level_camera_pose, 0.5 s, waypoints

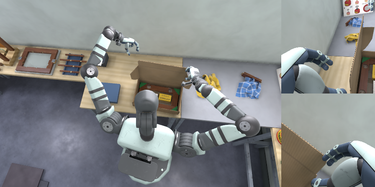R 254 988 536, -24 93 29, 19 -25 95, 37, tips 13 14 105, 20 64 105, 5 64 105, -9 34 56. L -89 941 690, 23 88 -42, -83 -5 -56, 50, tips 12 -8 104, 20 -70 105, 5 -70 105, -8 -33 56. Base. Camera 1397, -4 92 38, 100 4 0
R563747384476593529519475595037t500500500i500500500m500500500r500500500 L478735423523588458417495444050t500500500i500500500m500500500r500500500 B500500500

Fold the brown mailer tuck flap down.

R549743396466583544520461590038 L464779422538570440441469426050
